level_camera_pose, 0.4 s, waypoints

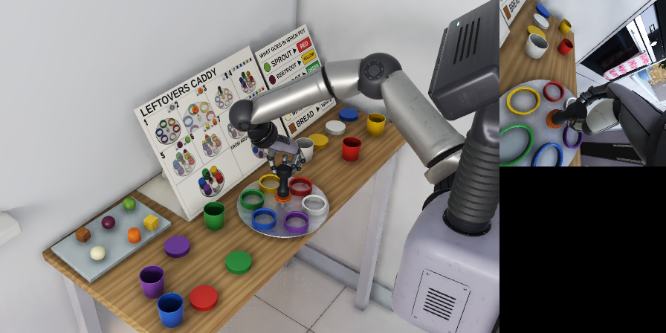R 77 830 1062, 0 100 1, 97 0 25, 30, tips 13 18 104, 20 61 105, 4 61 105, -9 36 47. Base. Camera 950, 0 61 79, 100 0 0
R519708516500600501597500525030t500500500i500500500m500500500r500500500 B500500500

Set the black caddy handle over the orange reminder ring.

R519708516500600500594500533031t500498500i500502500m500502500
